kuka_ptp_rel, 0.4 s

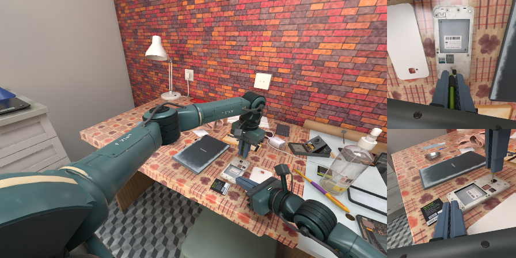R joints 54 21 -75 97 -132 25 9, 487 133 46, 37 86 -34, 92 -40 0, 1. L joints 86 20 -82 53 -97 92 -164, 611 173 59, 1 0 -100, 29 96 0, 11. Torso joints 252. Base. Head 35 30. Camera 103 52 454, 71 49 -51, 57 -82 0

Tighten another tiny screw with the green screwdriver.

R: GRIP(0.0)
L: PTP_REL {A1 -0.24, A2 0.26, A3 0.52, A4 0.09, A5 0.11, A6 0.07, A7 10.84}
L: GRIP(25.8)
